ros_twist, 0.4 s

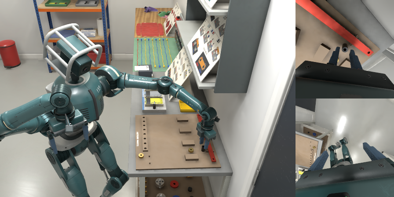R 349 -305 402, 0 0 -100, -30 -95 0, 110. L 620 332 59, 0 0 -100, 89 -46 0, 32. Base. Camera 998 -727 1094, -48 67 -56, 81 59 1

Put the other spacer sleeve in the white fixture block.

right_twist: {linear: {x: 0.000, y: 0.000, z: 0.000}, angular: {x: 0.00, y: 0.00, z: 0.00}}
right_gripper: {position: 0.110}
left_twist: {linear: {x: 0.003, y: 0.001, z: -0.035}, angular: {x: 0.00, y: 0.00, z: 0.00}}
left_gripper: {position: 0.032}
cmd_vel: {linear: {x: 0.000, y: 0.000}, angular: {z: 0.000}}
